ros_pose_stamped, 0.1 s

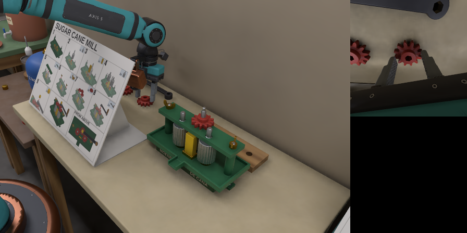R 661 -84 28, -13 -6 -99, 45 -89 0, 50. Base. Camera 172 -875 591, 51 64 -57, 80 -60 4
pose: {position: {x: 0.6608, y: -0.0837, z: 0.0285}, orientation: {x: 0.970, y: 0.232, z: -0.071, w: 0.016}}
gripper: {position: 0.0496}
base: {forward: 0.0000, left: 0.0000, turn_left: 0.000}

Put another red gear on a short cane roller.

pose: {position: {x: 0.6611, y: -0.0831, z: 0.0283}, orientation: {x: 0.970, y: 0.232, z: -0.071, w: 0.016}}
gripper: {position: 0.0097}
base: {forward: -0.0002, left: -0.0002, turn_left: 0.000}
